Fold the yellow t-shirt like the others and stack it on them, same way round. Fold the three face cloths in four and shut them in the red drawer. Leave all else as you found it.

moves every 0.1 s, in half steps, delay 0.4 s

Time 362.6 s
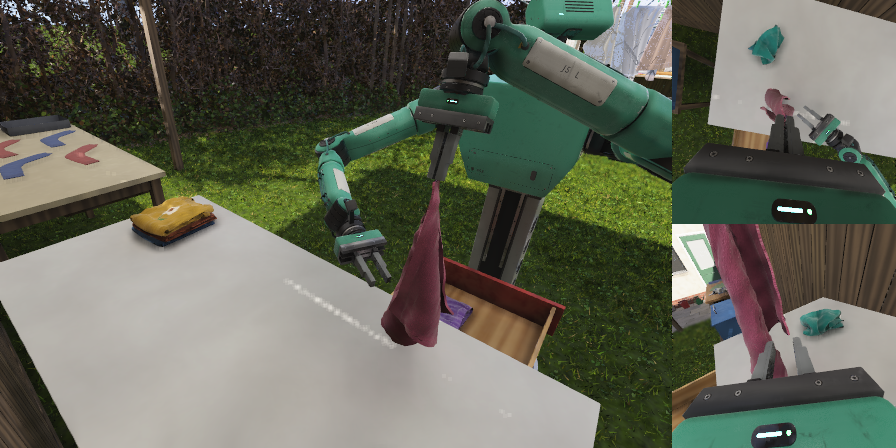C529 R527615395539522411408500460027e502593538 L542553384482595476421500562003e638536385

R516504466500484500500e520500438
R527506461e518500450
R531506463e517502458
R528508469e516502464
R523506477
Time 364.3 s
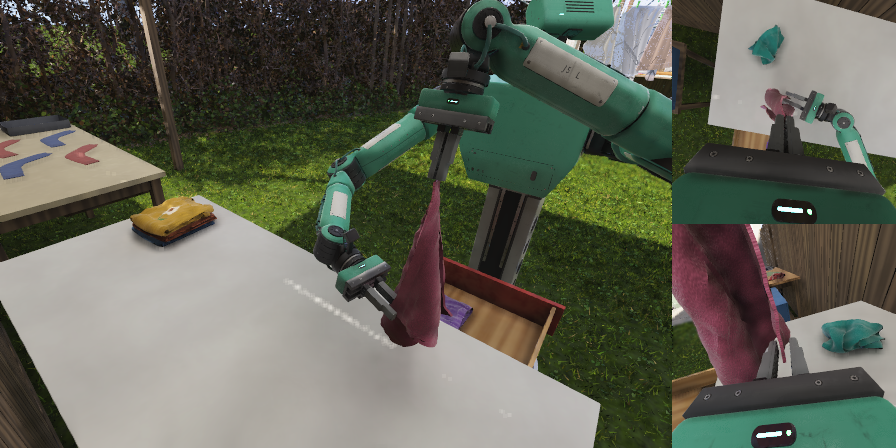C529 R534619377561522424422500438006e513601512 L542553384482595476421500562003e638536385

hold
hold
R498492514504500502500 L508498501500506502500
R493484527507498507500 L514500504500516502500e515502490
R489478539509498509500 L518502504500524502500
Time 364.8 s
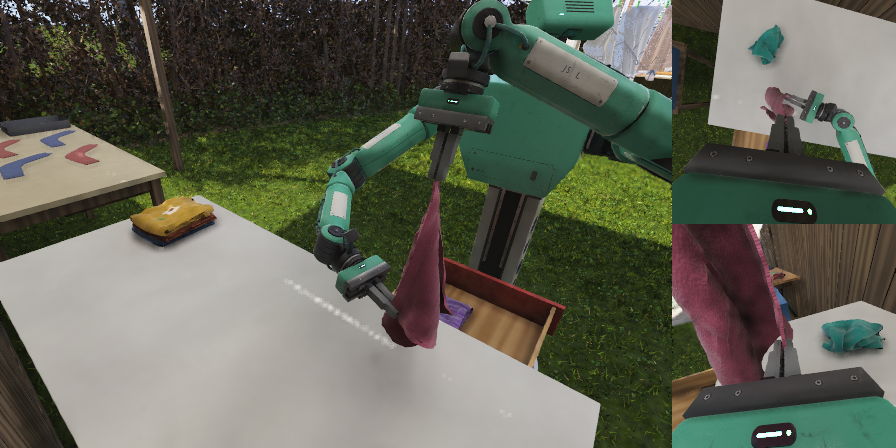C529 R534619377561522424422500438003e513601512 L542553384482595476421500562003e638536385

R489476545511498511500 L522502505500528502500
R486474551515496512500 L524502505500530500500
R484474552515494512500 L524502505500532500500
R484474552514496514500e470446531 L522502505500532502500
R486472553514496514500 L524504505498532502500
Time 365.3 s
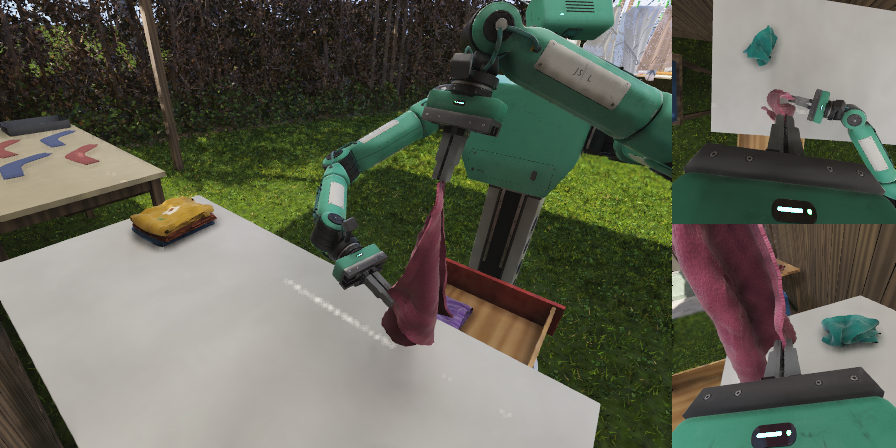C529 R532616383560529425422500437003e509597516 L545553385478595479430500572003e642536383

R486468553514496514500 L527506507498532502500
R488468553517496512500 L527508507500534502500
R490466551516496514500 L529512508500534502500
R492466549516494516500 L533516510500532502500
R494464550516494516500e488446517 L535516510500532504500e538522484
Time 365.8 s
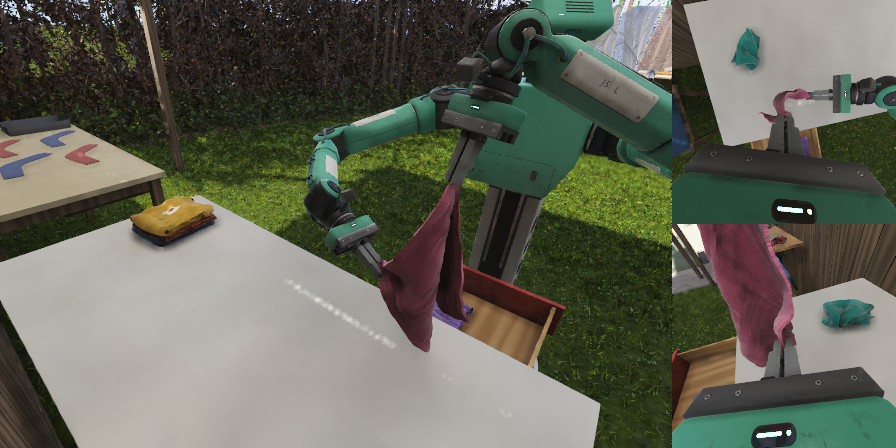C529 R527609397558546432424499435003e500583527 L550555386471595486455500589003e649541378

R498462548518496516500 L535518510500532504500
R498460548518496516500 L535518512500532502500
R498460548518494516500 L535518512500534502500
R498460548518494516500 L535520512500534502500
R500462548518496518500 L533522512502532502500
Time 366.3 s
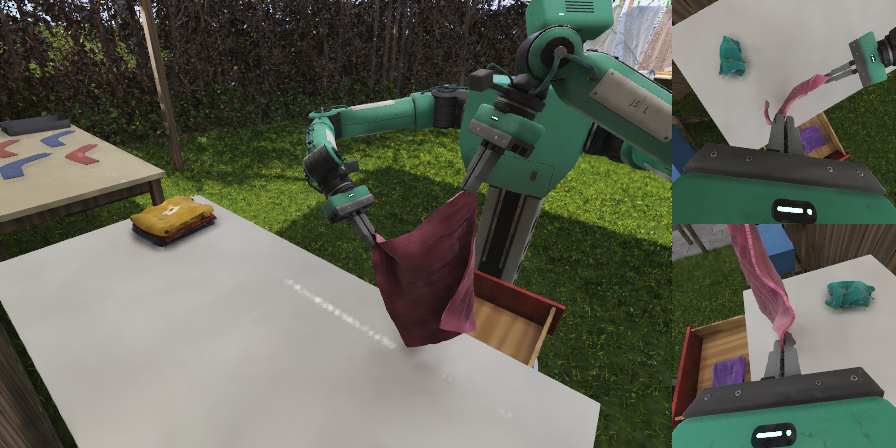C529 R524599412551565444427499432003e495566537 L559560388465594496488500599003e661548373

R502466547518496518500 L531528514502532502500
R505472543518494518500 L528530516502532502500
R510478537518494520500 L526532515500532502500
R514482536520494521500e503460488 L526536515500534502500
R514486534520494521500 L524538515502534502500e522530499
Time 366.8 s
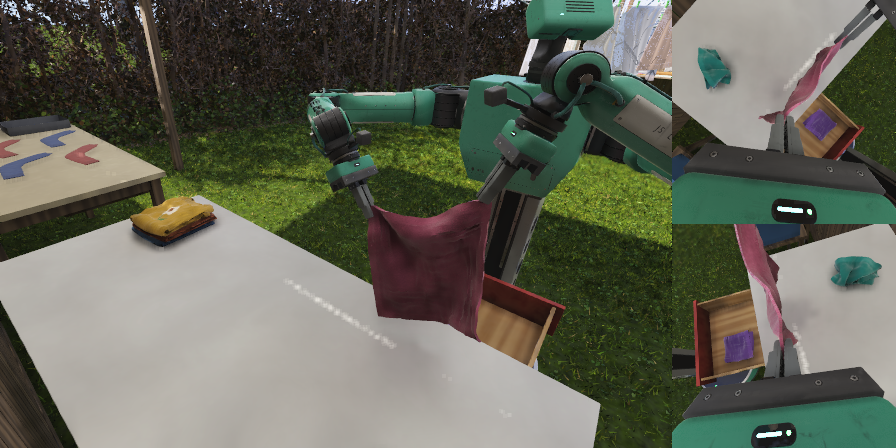C529 R523590424542580457429499429003e494556540 L567565391463593507517499599003e669554371

R514486532518494518500 L524536515502532502500e524524499
R515488528516496518500 L525532513500528502500
R513492526514496516500 L521532513500526502500
R510492521511496511500 L517524510502522502500
R508494517509496509500 L513516510502516500500
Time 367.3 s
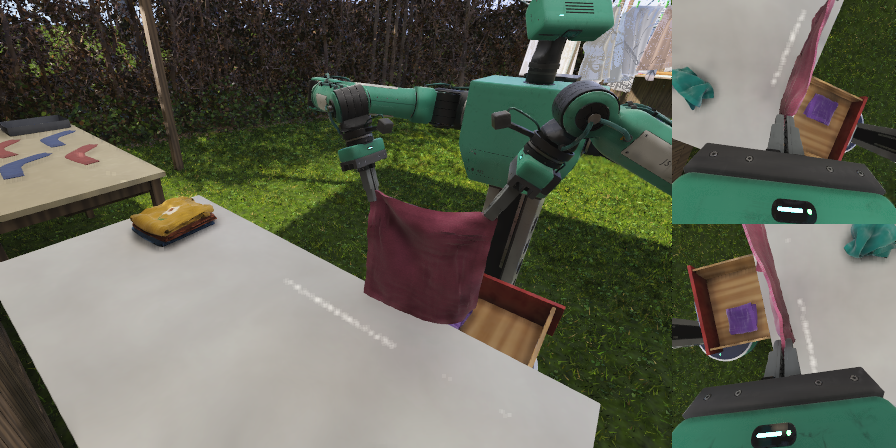C529 R526585434528593474433499426003e494545540 L574575395465592519547499588003e676563370

L507508507500508500500
R503498504502500502500
R502498502
hold
hold
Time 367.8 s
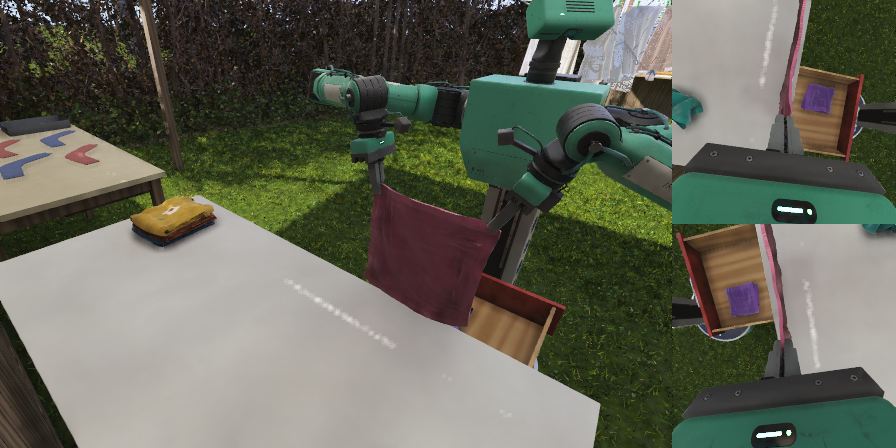C529 R528583440517597485436500424003e495540538 L578583398468591527564499577003e681568370

hold
hold
L500498502
hold
hold
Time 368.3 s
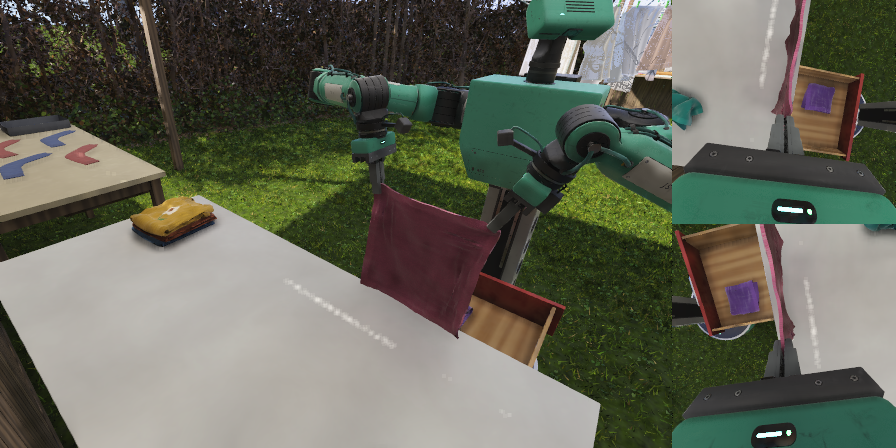C529 R528583440516598486435500424003e495539537 L578583398468591526564500577003e681568370

hold
hold
hold
hold
hold
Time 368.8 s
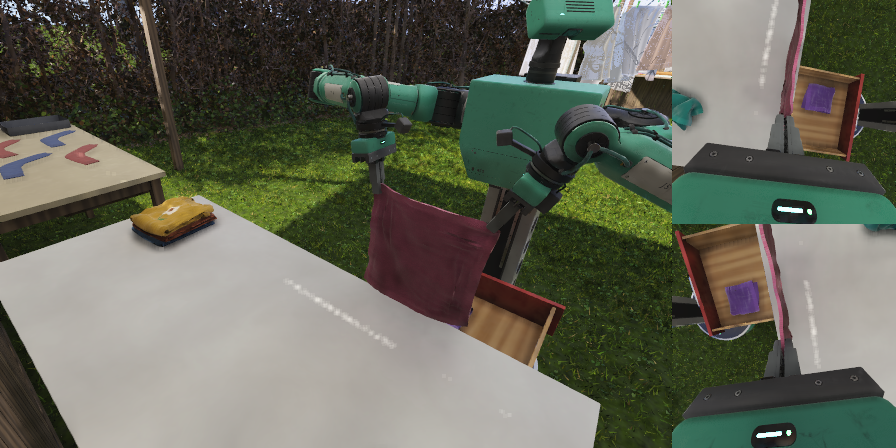C529 R528583440516598486435500424003e495539537 L578583398468591526564500577003e681568370

hold
hold
hold
hold
hold
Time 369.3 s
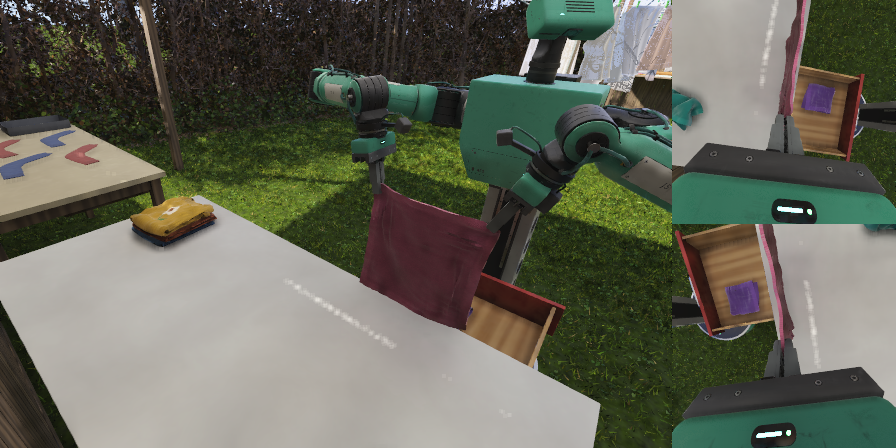C529 R528583440516598486435500424003e495539537 L578583398468591526564500577003e681568370

hold
hold
hold
hold
hold
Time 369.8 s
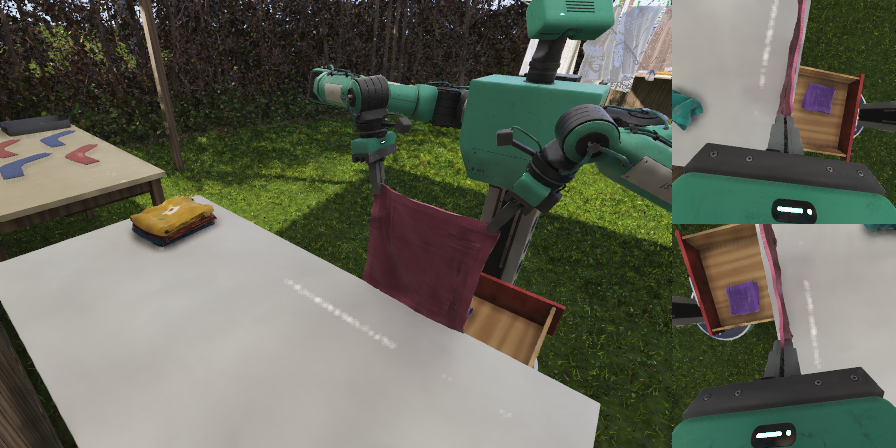C529 R528583440516598486435500424003e495539537 L578583398468591526564500577003e681568370

hold
hold
hold
hold
hold
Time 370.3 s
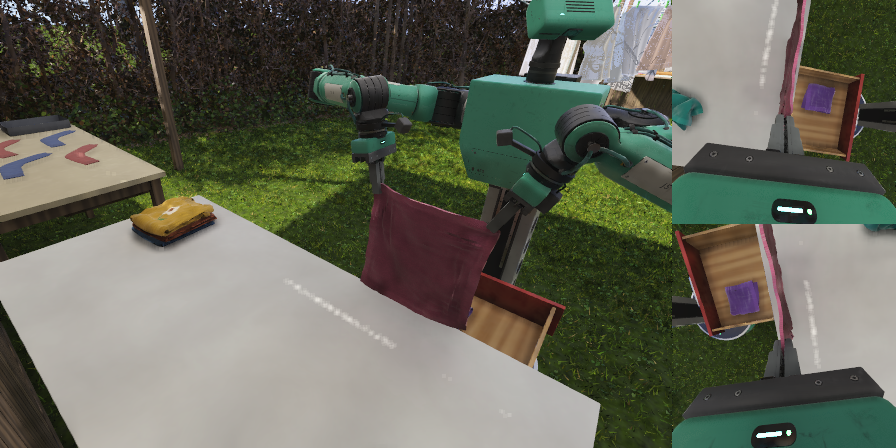C529 R528583440516598486435500424003e495539537 L578583398468591526564500577003e681568370

hold
hold
hold
hold
hold
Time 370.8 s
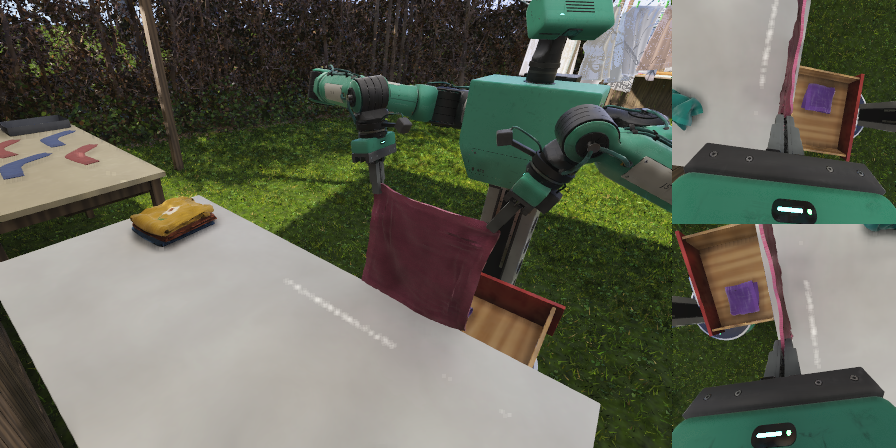C529 R528583440516598486435500424003e495539537 L578583398468591526564500577003e681568370

hold
hold
hold
hold
hold
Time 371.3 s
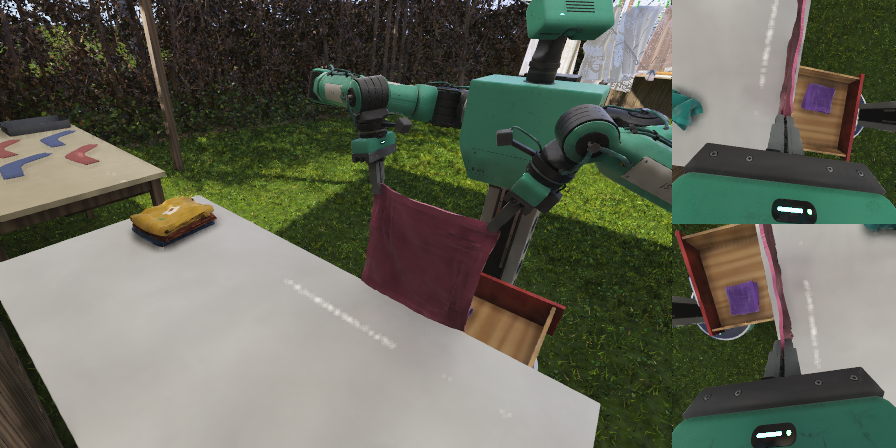C529 R528583440516598486435500424003e495539537 L578583398468591526564500577003e681568370

hold
hold
hold
hold
hold
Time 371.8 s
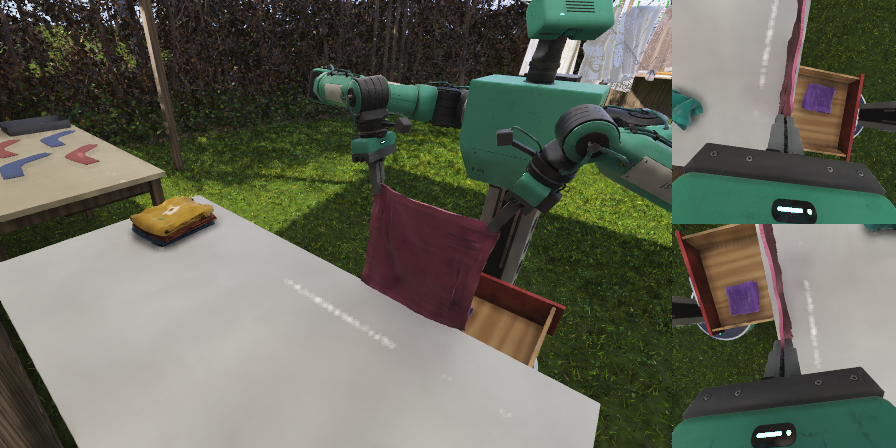C529 R528583440516598486435500424003e495539537 L578583398468591526564500577003e681568370

hold
hold
hold
hold
hold
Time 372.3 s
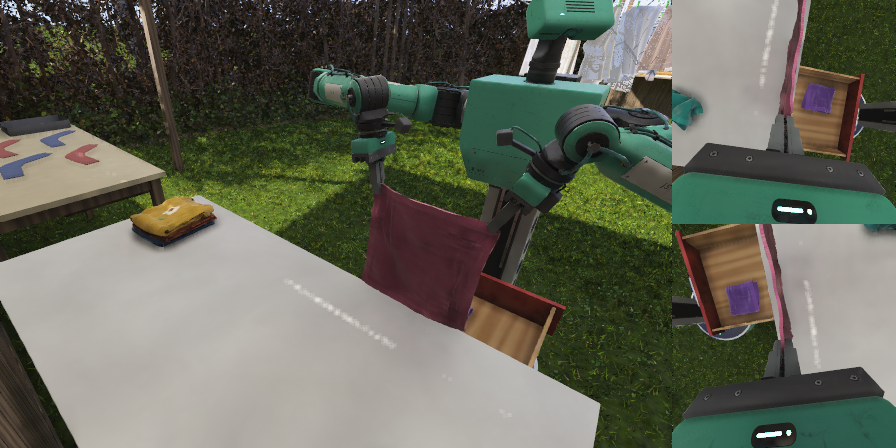C529 R528583440516598486435500424003e495539537 L578583398468591526564500577003e681568370

hold
R500510500500498500500 L502510500
R498524500 L500524496498502498500
R496536498 L499536492
R493542495 L497542490498500498500
R489544489502498498500 L492544485500500496500
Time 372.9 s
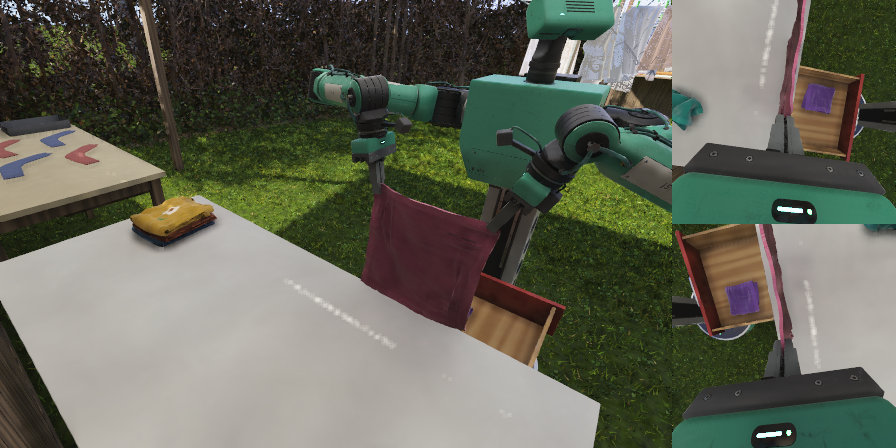C529 R528584440516598486435500424003e495539537 L578583398468591526564500577003e681568370

R486544484504498497500 L486540480503500494500
R481540478505500495500 L481536476505500495500
R477536473507500495500 L477532471507500495500
R475532473509500495500 L477530471509500493500
R477530471507500495500 L477530471507500493500
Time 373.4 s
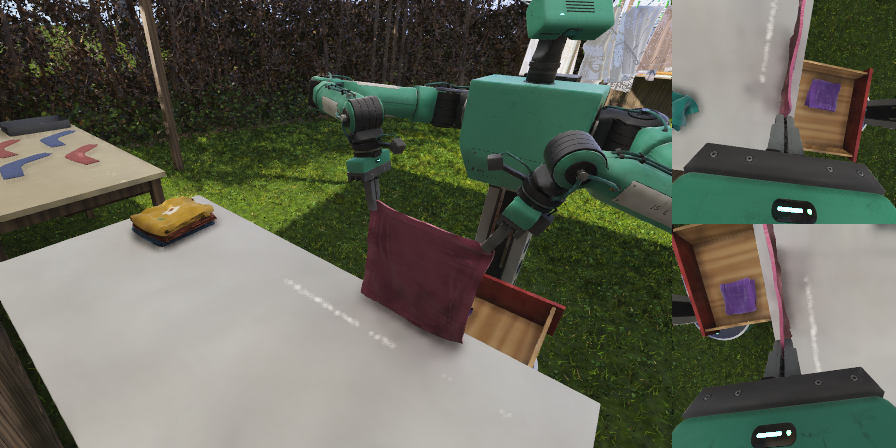C529 R525596437518598488436502423003e495546535 L576595394472592527564497577003e679573371

R477530471505500495500e509510457 L479530471504500497500
R477534473 L479532473
R477532471 L479534471e475502505
R477534471 L477534471e473502507
R477536473 L477532471
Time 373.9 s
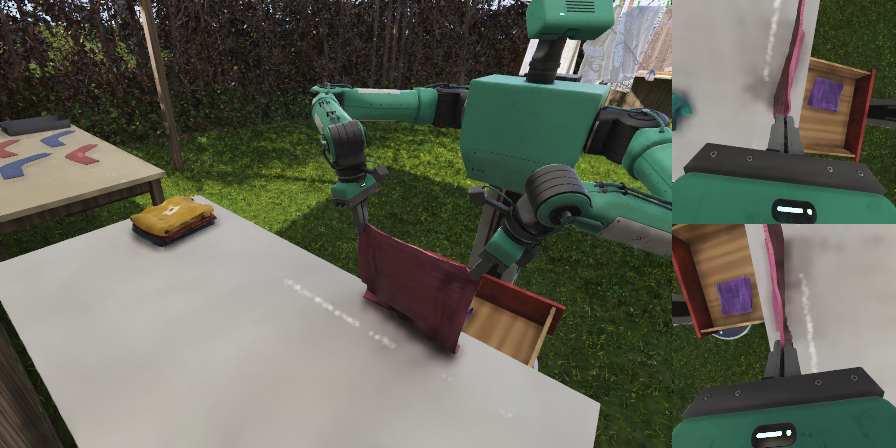C529 R519605429524597494437510423003e496550527 L569603386477592533564489576003e673576372

R477538473 L479536473498500500500
R477536471 L479534473
R475534471500500502500 L477534473
R477534471 L477534473
R477536473 L479536471498500502500
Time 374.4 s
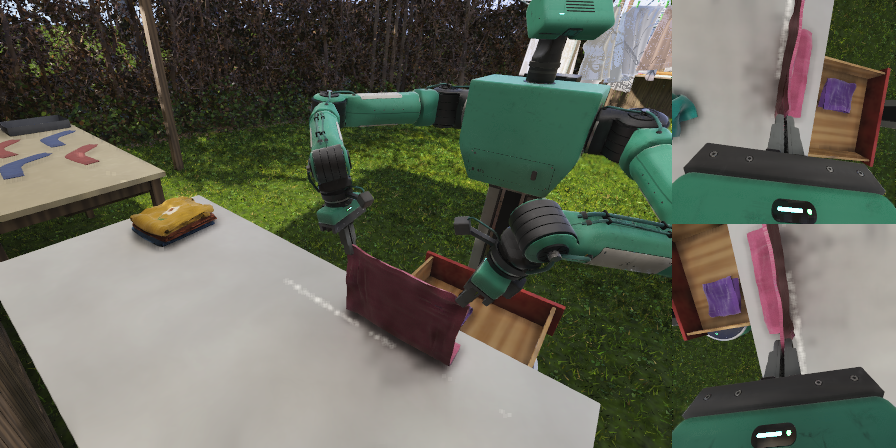C529 R512615421524597494437512423003e498554519 L562613378477591533564488576003e667578374

R477536473 L479536471
R479534473498500502500 L479534473
R479532475 L481530476
R481528478 L482526480
R486522482 L486522482
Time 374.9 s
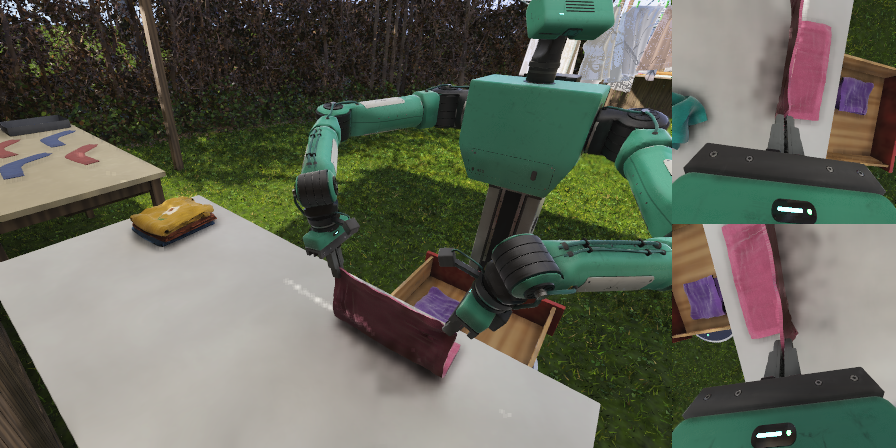C529 R505626413524597494437511423003e502560509 L556624370476592533564489576003e660580377

R489516489 L492516487
R497508496 L497506496
hold
hold
hold
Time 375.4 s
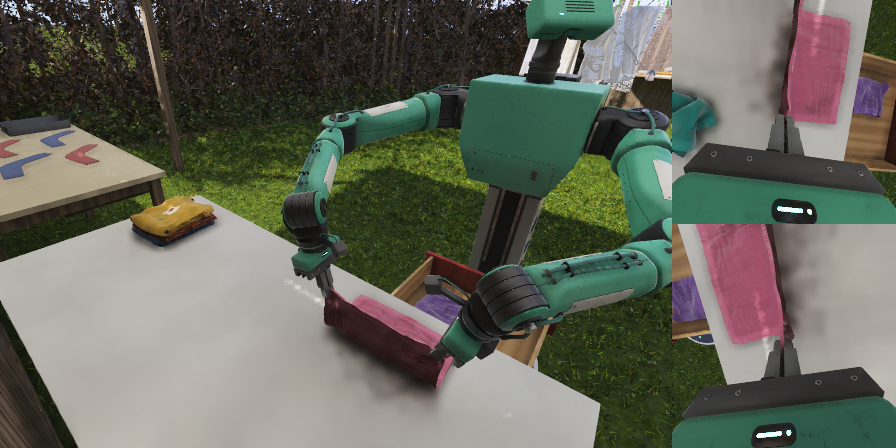C529 R500634406524597494437510423003e506565501 L550632364476592532564490576003e651582381

hold
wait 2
R509500509496500503500e495494511 L509500509496500503500
R516502520491500509500 L516504518491500507500
R521502529486500512500 L523506527487500510500
R524504533484500514500 L526506533484500514500e562518483
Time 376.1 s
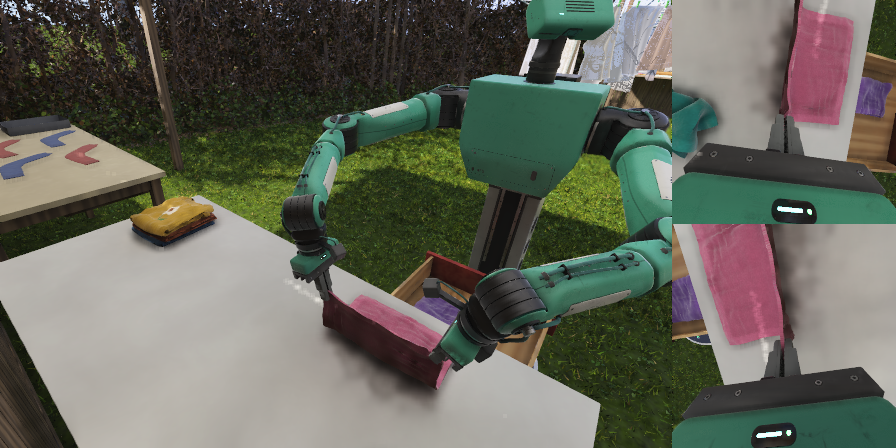C529 R499635405523597494437510423003e507566500 L550632363476592532564490576003e650582381

R526506533482500514500 L530508536482500516500
R526508533480500516500 L530512536482500516500
R526512533480500518500 L530516536480500516500
R524514531478500515500 L528518536478500515500
R523516529478500515500e489500545 L526520533478500515500
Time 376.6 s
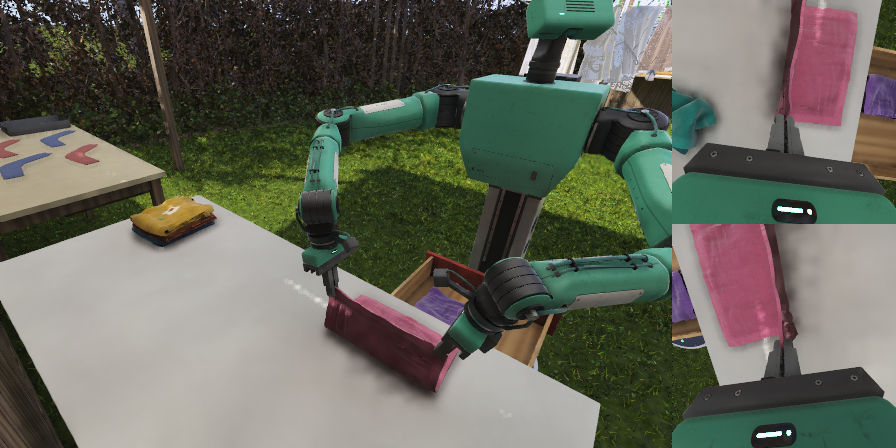C529 R503636411514598484436497423003e501564511 L554634368469592523564502577003e662586378

R521520527480500518500 L526520531478498515500
R521520525480500518500 L525522529478498517500
R521520525480500518500 L525524529478500517500
R521522525480500518500 L525524529478500515500
R519522524478500517500 L523526527476500515500
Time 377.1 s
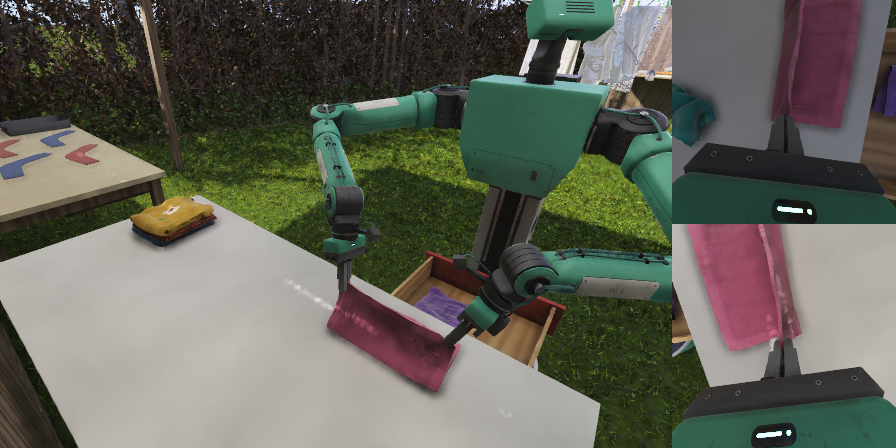C529 R510640419499594465438472426003e496564527 L561639378455589505562527574003e680591376

R519526522478500517500 L521530527476498517500
R517528522478500517500 L521532527478498517500
R518530520480500518500 L519534524478500517500
R516532520480500518500 L517534522478500515500
R514530518480500518500 L518532520480498514500
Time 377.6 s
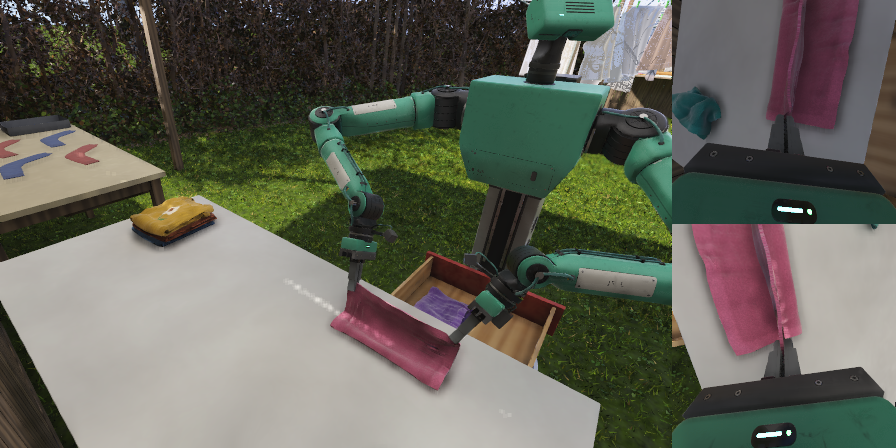C529 R515647425484584448445449434003e495570538 L568646386441580486555552566003e693598379

R514526518482500516500 L516528518482498514500
R512520514484500512500 L514522514484498512500
R509514509489500509500 L511516511489500509500
R503506506 L505508507
R502500504498500502500 L502502502498500502500
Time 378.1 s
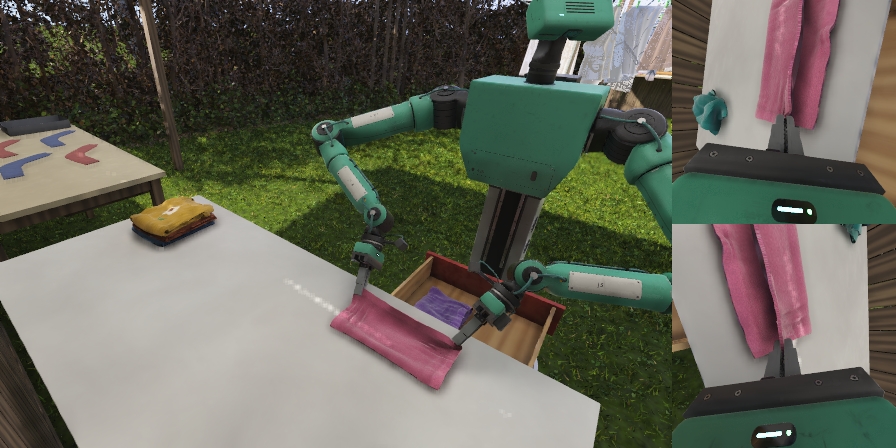C529 R520656431471567432456427447003e498586547 L573656393430564470544573553003e703612388

hold
hold
hold
hold
R500498500500500500521 L502498500500500500522
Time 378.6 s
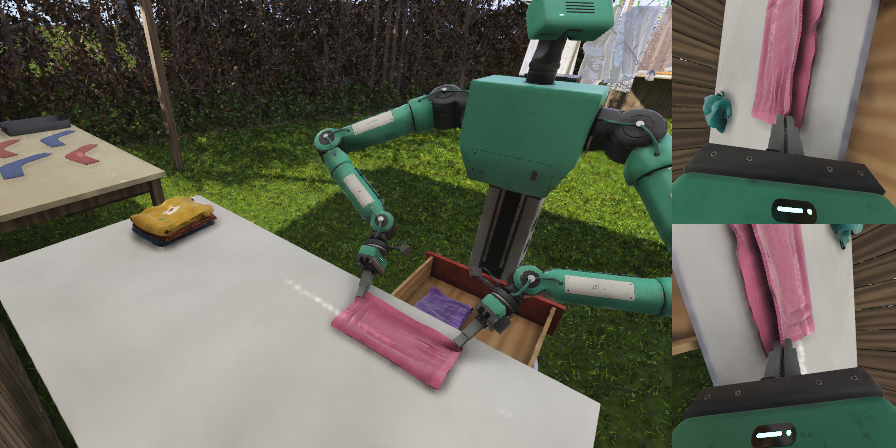C529 R521659433468561428460422452003e500590549 L575659395426558466540578548003e705616391

hold
hold
hold
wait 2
R505494509 L507492505
R510484517 L517482510
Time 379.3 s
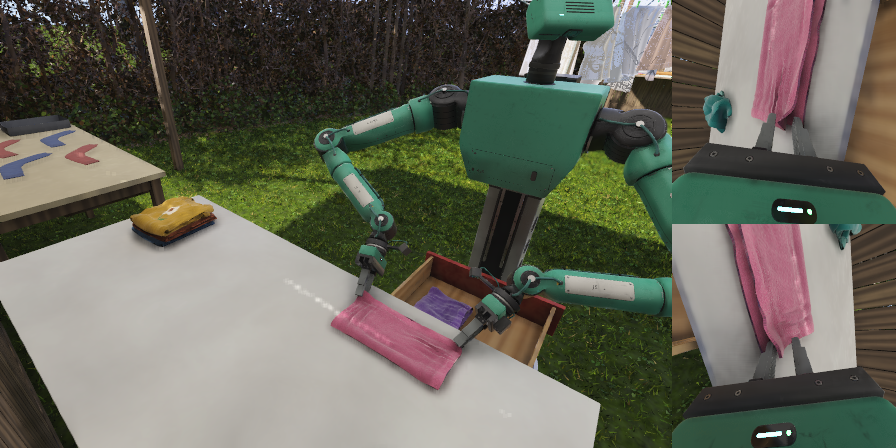C529 R521659433468561427460422452023e500590549 L575659394426558466539578548025e705616391

R513474528e496484520 L529472514
R518466534e495480524 L534470518
R515472528e496484520 L528476516
R506488513e497492506 L513488508
L504496500
hold
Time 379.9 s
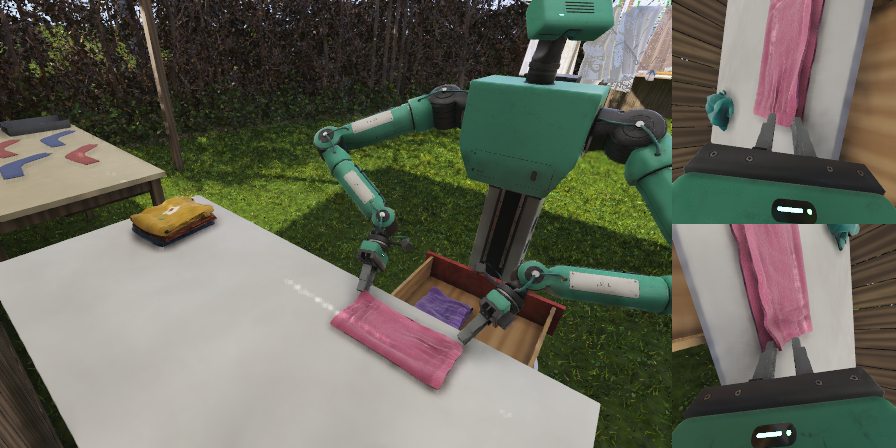C529 R523656436468561428460422452024e499588552 L578656396426558466540578548025e708614391

hold
R502492500504494498536 L500494504504494497536
R502488496511488495500 L497490506509486493500
R499486492515482492500 L495486507513480490500
R499484492517478490500 L493484509516478488500e453504492
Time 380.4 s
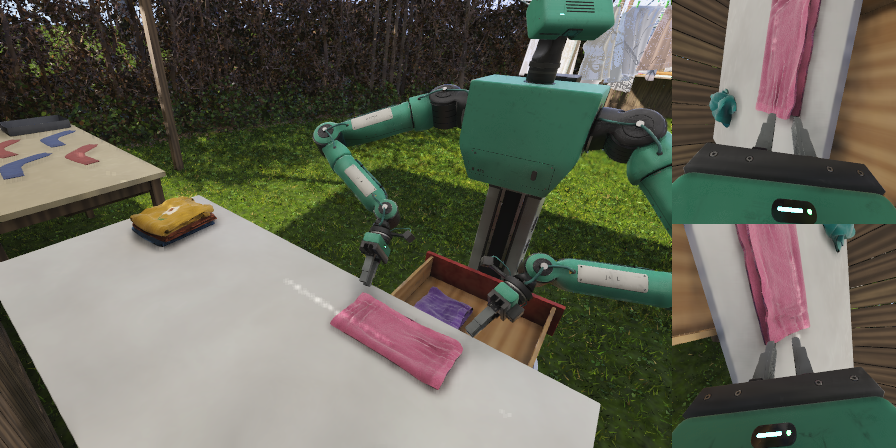C529 R524653440468561428460422452024e499586555 L582653398426558466540578548025e712613390

R499480492520478488500 L493482511518476486500
R501478492522476489500 L494480513520474486500
R501478490522474489500 L494482513520474486500
R502480486522476489500 L493484511520474486500
R504486480521474492500 L488488513519472490500
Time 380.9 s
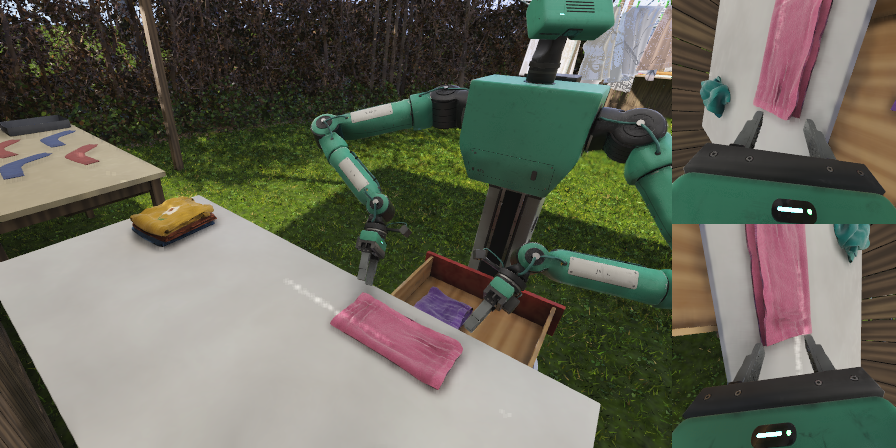C529 R524650438482571432463431437060e495574553 L580650399437568462537569562061e701614389

R505492474519472496500 L484490512517472494500
R506496468518472500500 L481496510517470496500
R509498463518470502500 L479500510516468498500
R509500461516470504500e513480425 L479502510516468500500e471512511
R509502461516470504500 L477502509516468500500e453516523
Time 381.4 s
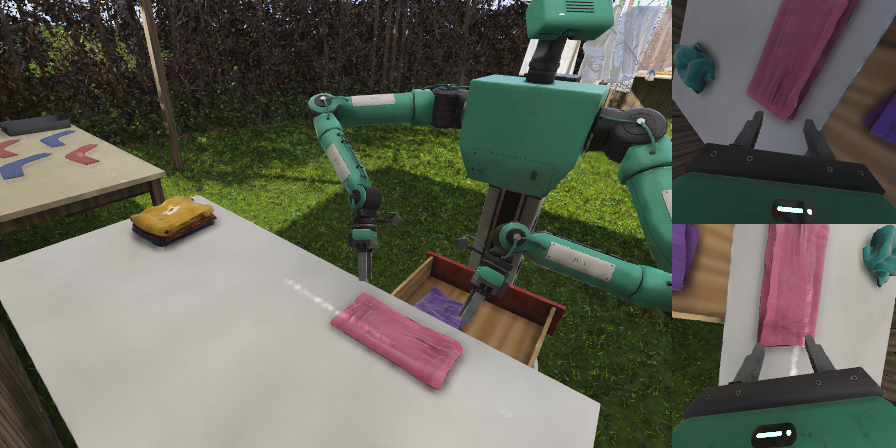C529 R524645434503583445474447419060e494559544 L578646402455581462527553580061e689617390

R509502461516470504500 L474500511516468500500e448520528
R509502463516468502500 L474502513516468500500
R509500461516468504500 L476500511516470500500
R509500461516470504500 L476500511516470500500
R509502461516470504500 L477500509516468500500
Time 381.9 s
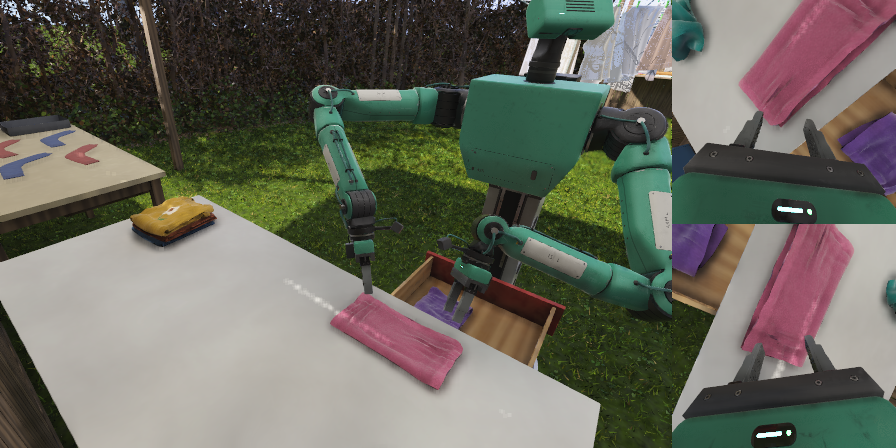C529 R525645424514591461499461408060e496552525 L572647405467588464502538592061e676621396

R507500461516470504500 L476502511516468500500
R505500462516470504500e540512422 L476502513516468500500
R505500462516470504500 L474502511516470500500
R507502463516470504500 L474502511516470500500
R507506463516470504500 L476504511516468502500
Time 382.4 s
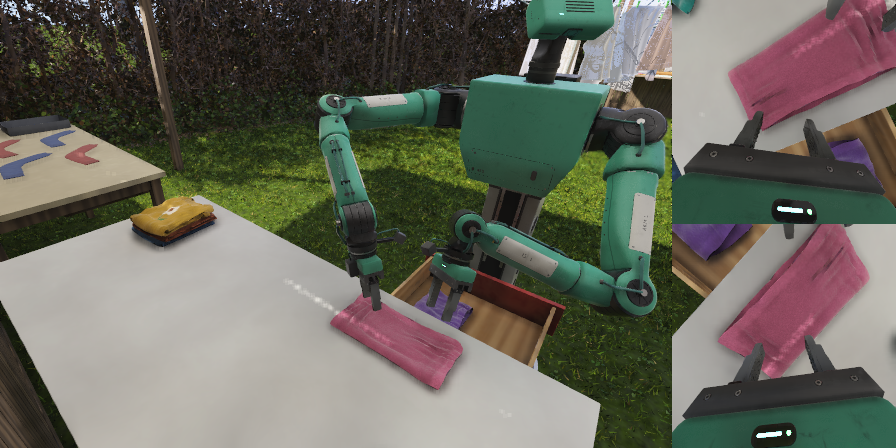C529 R527646411521596483530477407060e504557504 L564647408479594472471522593061e660626405

R509514463513470506500 L476512513514468502500
R514524465511470505500 L474522513512468501500
R517536474507470507500 L476532511508470503500
R517542478503472506500 L479538510505472505500
R514538486502478504500 L483534508503478504500
